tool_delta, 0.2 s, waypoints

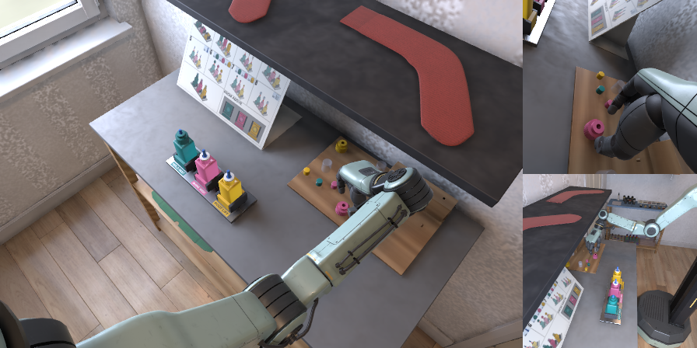R 214 823 463, 0 100 0, -31 0 95, 28, tips 19 23 149, 20 89 150, 8 53 89, -13 48 79. Base. Camera 888, -1 83 55, 100 1 0

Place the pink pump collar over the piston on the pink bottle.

R504500515500500502499t499499500i500500500m500500500r500500499 B500500500
